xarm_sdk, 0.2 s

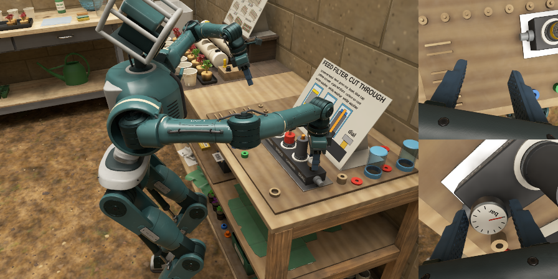R 603 -113 95, 2 1 -100, 10 100 1, 50. L 406 272 235, 34 0 -94, 0 -100 0, 51. Base. Camera 306 -1074 834, -5 83 -55, 100 3 -4
right.set_servo_cartesian([603.0, -112.7, 95.1, 179.1, 1.3, 174.5])
right.set_gripper_position(390)
left.set_servo_cartesian([405.9, 271.7, 234.5, -179.8, -19.9, 0.0])
left.set_gripper_position(395)
base.move(0.0, 0.0, 0.0)

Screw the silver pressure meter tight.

right.set_servo_cartesian([602.9, -112.6, 94.8, 179.4, 1.5, 197.6])
base.move(0.0, -0.1, 0.0)
